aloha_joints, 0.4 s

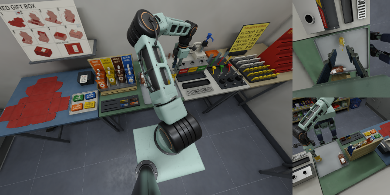R joints -16 61 -68 91 -121 -71 23, 524 -229 200, 0 0 -100, -100 -6 0, 40. Torso joints 438. Base. Camera -15 121 758, 49 -10 -87, -20 -98 0
[-0.280, 1.062, -1.193, 1.582, -2.104, -1.239, 0.400, 0.29, 0.438, 0.000, 0.000, 0.000]

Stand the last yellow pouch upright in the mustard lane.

[-0.267, 1.102, -1.158, 1.595, -2.064, -1.196, 0.411, 0.29, 0.438, 0.000, 0.000, 0.000]
